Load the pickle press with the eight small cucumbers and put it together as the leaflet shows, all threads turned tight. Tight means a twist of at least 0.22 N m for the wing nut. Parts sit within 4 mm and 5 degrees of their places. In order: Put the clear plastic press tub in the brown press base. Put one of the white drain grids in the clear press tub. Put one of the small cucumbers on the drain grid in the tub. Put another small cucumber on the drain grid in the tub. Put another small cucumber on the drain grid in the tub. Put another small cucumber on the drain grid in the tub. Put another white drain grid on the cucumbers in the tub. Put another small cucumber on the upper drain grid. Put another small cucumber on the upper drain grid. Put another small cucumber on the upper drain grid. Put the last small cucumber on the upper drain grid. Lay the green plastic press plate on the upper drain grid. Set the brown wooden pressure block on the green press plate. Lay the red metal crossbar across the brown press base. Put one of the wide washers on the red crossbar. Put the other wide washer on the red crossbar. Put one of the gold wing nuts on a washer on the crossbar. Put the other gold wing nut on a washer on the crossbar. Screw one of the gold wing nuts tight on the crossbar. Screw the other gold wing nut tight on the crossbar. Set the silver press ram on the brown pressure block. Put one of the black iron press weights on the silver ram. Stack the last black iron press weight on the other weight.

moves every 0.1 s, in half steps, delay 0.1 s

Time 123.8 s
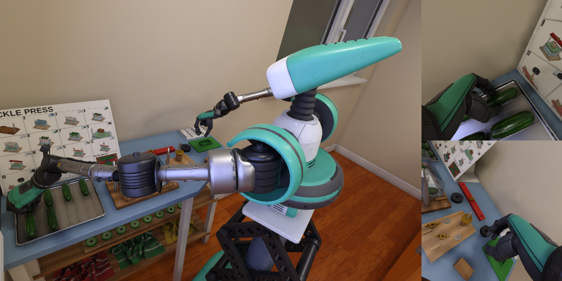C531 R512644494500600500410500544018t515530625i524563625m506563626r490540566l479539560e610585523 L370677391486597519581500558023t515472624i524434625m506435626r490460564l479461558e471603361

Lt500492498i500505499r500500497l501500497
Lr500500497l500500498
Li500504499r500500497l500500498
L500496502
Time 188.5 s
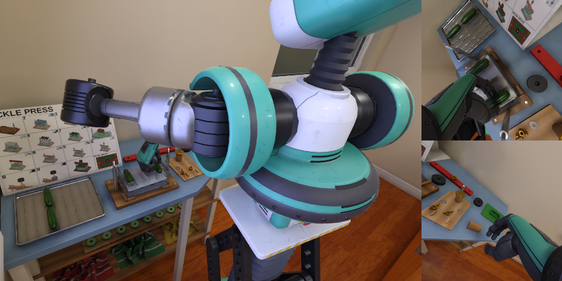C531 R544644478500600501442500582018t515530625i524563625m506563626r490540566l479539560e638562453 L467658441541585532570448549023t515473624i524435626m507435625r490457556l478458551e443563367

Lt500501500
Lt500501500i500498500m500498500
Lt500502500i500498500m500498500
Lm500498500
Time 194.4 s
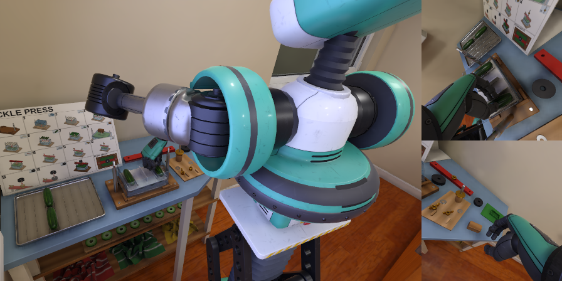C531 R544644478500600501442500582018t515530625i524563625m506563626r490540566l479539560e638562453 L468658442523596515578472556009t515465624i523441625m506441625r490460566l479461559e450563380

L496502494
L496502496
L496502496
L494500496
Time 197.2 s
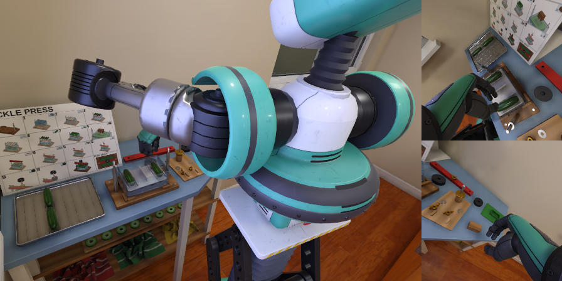C531 R544644478500600500442500582018t515530625i524563625m506563626r490540566l479539560e638562453 L464634439523596516578472556010t515466624i523441625m506441625r490460566l479461559e443551371

L434444468496498504500t500514500i500486500m500486500
L418480460494500508500e481484453
L411510457494500508500
L411528457494500508500
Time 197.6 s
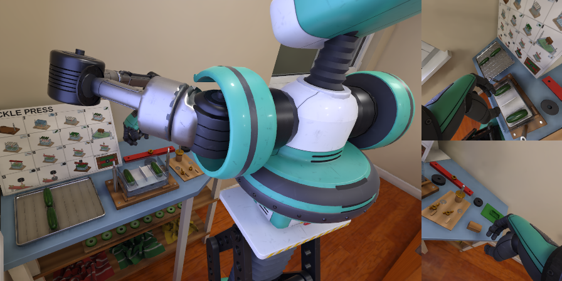C531 R544644478500600501442500582018t515530625i524563625m506563626r490540566l479539560e638562453 L451625433519597514579476557034t515478624i523428625m506428625r490460566l479461559e440547363

L413538457494500508500
L414540459494500508500
L414538459494500508500e495508476
L415538457494500508500e497506478
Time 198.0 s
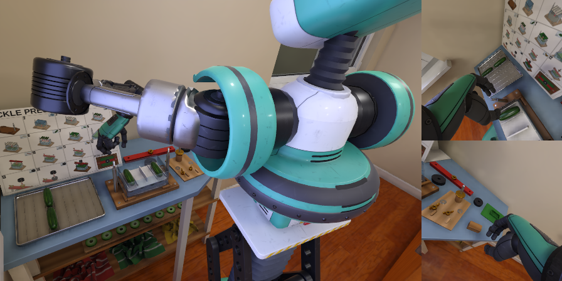C531 R544644478500600501442500582018t515530625i524563625m506563626r490540566l479539560e638562453 L430633423513599509580484557038t515480624i523426625m506426625r490460566l479461559e438550354

L415538457494500508500e497508478
L413538457496500508500
L413542457494500508500
L414534459494500508500
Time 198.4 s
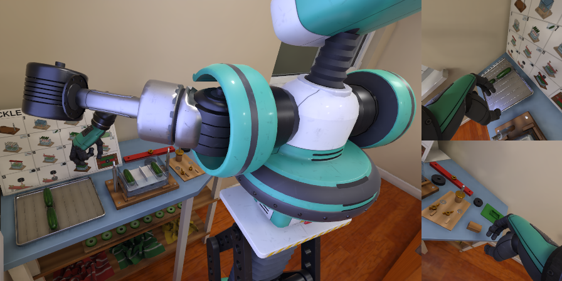C531 R544644477500600500442500582018t515530625i524563625m506563626r490540566l479539560e638562453 L413641415509599506581490558038t515480624i523426625m506426625r490460566l479461559e437552350

L416538459494500508500
L418544458495500510500
L424550462495500510500e505518518
L440562471
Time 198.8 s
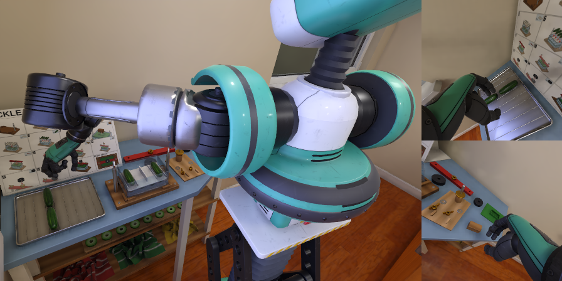C531 R544644478500600501442500582018t515530625i524563625m506563626r490540566l479539560e638562453 L395649406503600502582497558039t515480624i523426625m506426625r490460566l479461559e437556350

L461570482
L481566491
L494550498
L500526500
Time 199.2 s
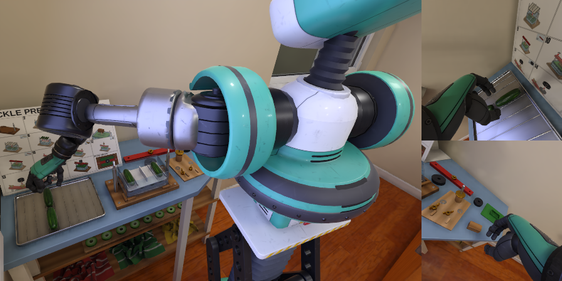C531 R544644478500600501442500582018t515530625i524563625m506563626r490540566l479539560e638562453 L385665401501600500582500558039t515480624i523426625m506426625r490460566l479461559e440565357

hold
hold
hold
hold
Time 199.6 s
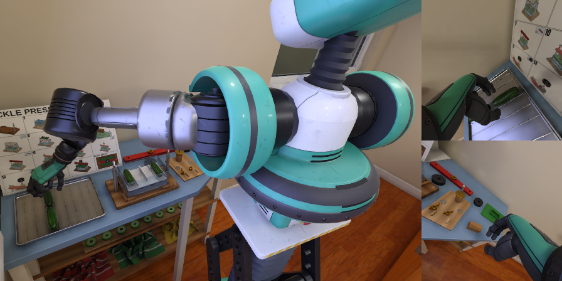C531 R544644478500600501442500582018t515530625i524563625m506563626r490540566l479539560e638562453 L385667401500600500582500558039t515480624i523426625m506426625r490460566l479461559e440566358

L496512496
L490524495
L490532493
L492532494
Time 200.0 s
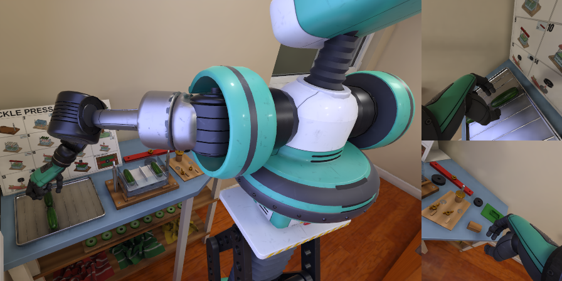C531 R544644478500600501442500582018t515530625i524563625m506563626r490540566l479539560e638562453 L383670400500600500582500558039t515480624i523426625m506426625r490460566l479461559e441568359

L496530496500502502500
L498524498
L500514498
hold
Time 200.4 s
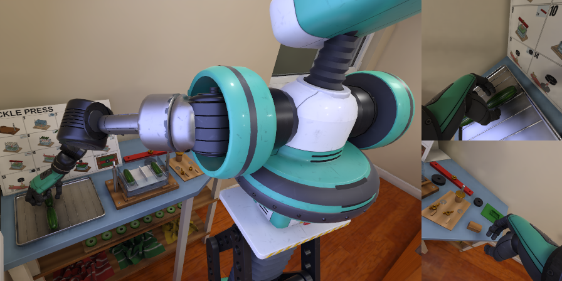C531 R544644478500600501442500582018t515530625i524563625m506563626r490540566l479539560e638562453 L382676399500600500582500557039t515480624i523426625m506426625r490460566l479461559e443573361

hold
Lt500497500i500502500m500502500
Lt500495500i500505500m500504500
hold
Lt500496500i500505500m500504500
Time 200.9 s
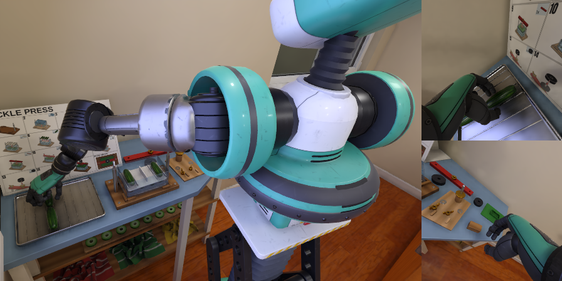C531 R544644478500600501442500582018t515530625i524563625m506563626r490540566l479539560e638562453 L383677399500600500582500557034t515478624i523429625m506428625r490460566l479461559e444573362

Lt500497500i500505500m500504500
Lt500497500i500505500m500504500
Lt500496500i500505500m500504500
Lt500501500i500499500m500504500
